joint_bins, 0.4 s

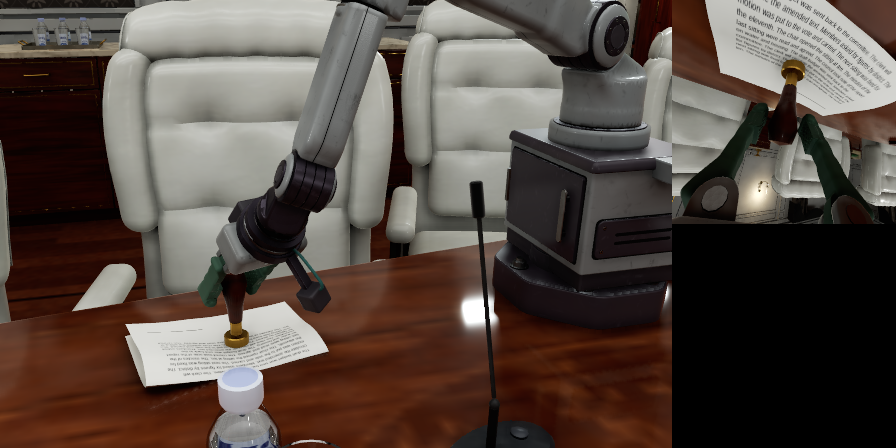R joints -21 66 91 -72 46 148, 488 25 76, 30 -62 -73, 91 42 1, 40. Camera 537 728 399, -23 -91 -34, -97 24 0

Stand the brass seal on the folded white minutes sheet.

124 116 135 136 132 122 150
